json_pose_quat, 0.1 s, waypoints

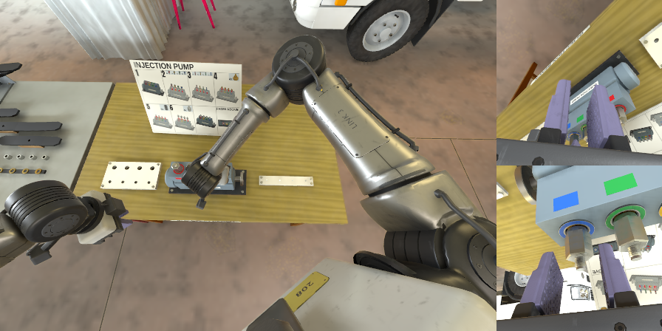R 446 -75 209, 35 -34 -87, 70 71 1, 38. L 424 205 320, 0 0 -100, 100 -2 0, 20. Base. Camera 207 -32 786, 31 -21 -93, -57 -82 0
{"right": {"position": [0.446, -0.075, 0.209], "rotation": [0.237, 0.367, 0.895, -0.094], "gripper": 0.038}, "left": {"position": [0.424, 0.205, 0.320], "rotation": [0.001, 0.713, 0.701, 0.002], "gripper": 0.020}, "base": [0.000, 0.000, 0.000]}

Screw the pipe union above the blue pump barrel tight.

{"right": {"position": [0.452, -0.082, 0.213], "rotation": [0.131, 0.348, 0.927, -0.047], "gripper": 0.039}, "left": {"position": [0.424, 0.205, 0.319], "rotation": [-0.001, 0.712, 0.703, 0.001]}}
